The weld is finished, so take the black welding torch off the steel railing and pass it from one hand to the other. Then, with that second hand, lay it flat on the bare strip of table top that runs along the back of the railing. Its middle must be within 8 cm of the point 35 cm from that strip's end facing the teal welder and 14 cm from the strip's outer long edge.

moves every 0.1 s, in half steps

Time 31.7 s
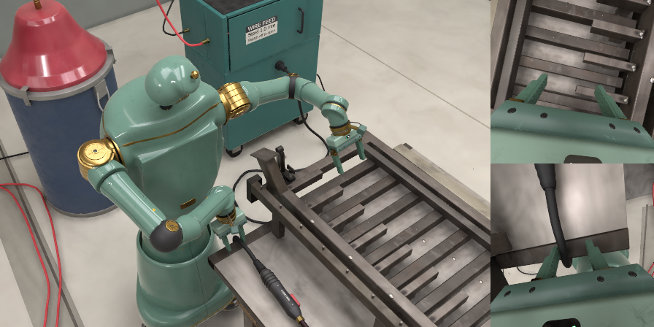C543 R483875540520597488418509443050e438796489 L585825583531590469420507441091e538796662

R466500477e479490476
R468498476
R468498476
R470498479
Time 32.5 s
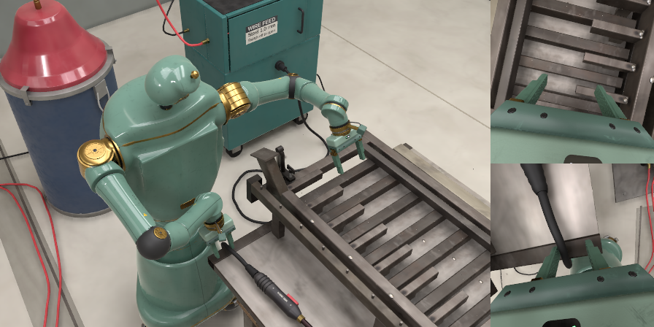C543 R475875533520597488418509443049e431794481 L585824583531590469420507441091e538796662

R514498511
hold
hold
hold
hold
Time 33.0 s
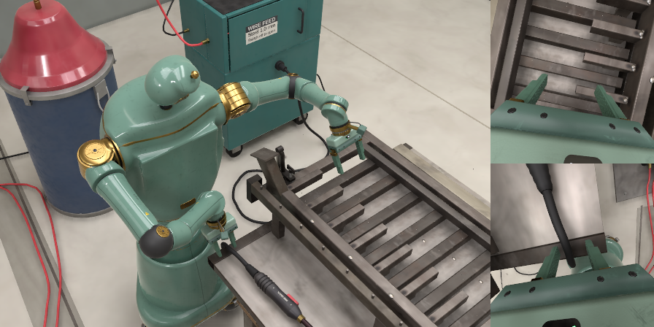C543 R476875534519597488418509443049e432794483 L585824583531590469420507441091e538796662

hold
R500484500500500500506
R500466497500500500530
R500448492
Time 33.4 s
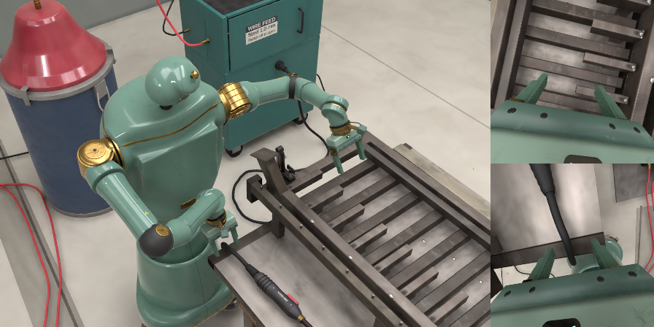C543 R477871534520597488418509443080e432792482 L585825583531590469420507441091e538796662

R499436487
R499428476
R497426466
R495426460
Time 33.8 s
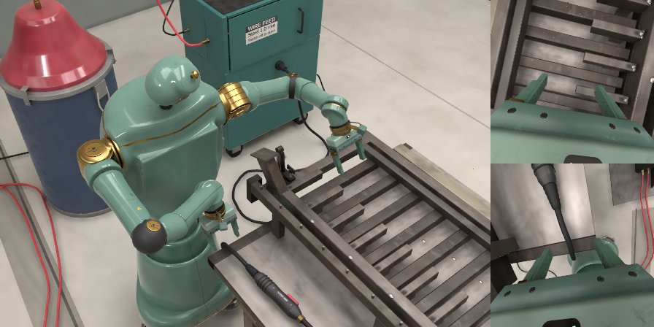C543 R476856529520597488418509443079e429781477 L585825583531590469420507441091e538796662

R493430456e463442471
R493442459500500500500
R495452466
R497466475
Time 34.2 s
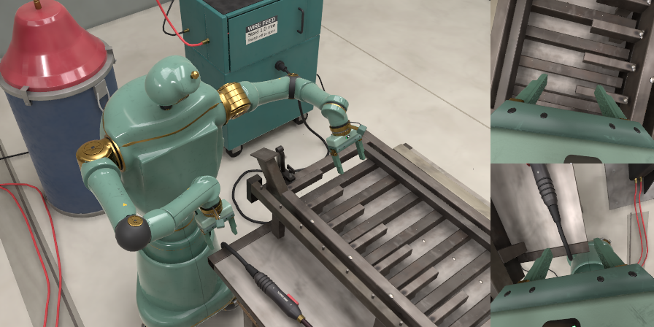C543 R475843520520597488418509443079e421771471 L585825583531590469420507441091e538796662

R497478483
R499488490
hold
hold
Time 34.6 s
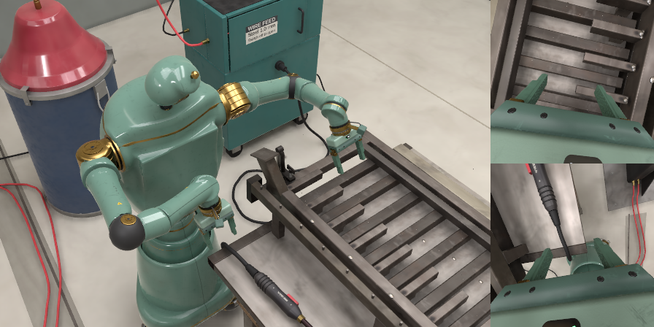C543 R475840518520597488418509443079e419769470 L585825583531590469420507441091e538796662

hold
hold
hold
hold
